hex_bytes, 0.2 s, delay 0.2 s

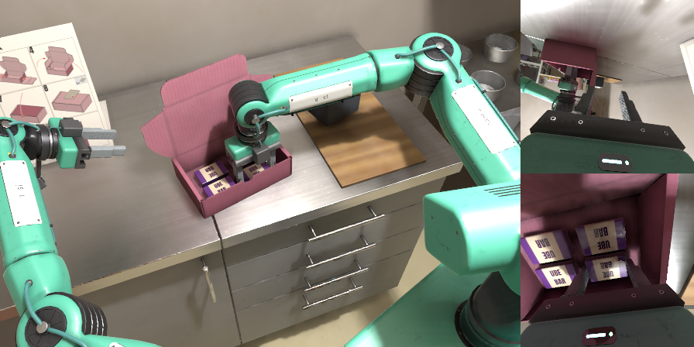R -43 767 651, 1 100 1, 86 -1 51, 69. L -336 652 647, 74 50 46, -53 0 85, 48. Base. Camera 786, -3 76 64, 100 4 0

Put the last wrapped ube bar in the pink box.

8008008008008008003BB80080080080080080090D800800800
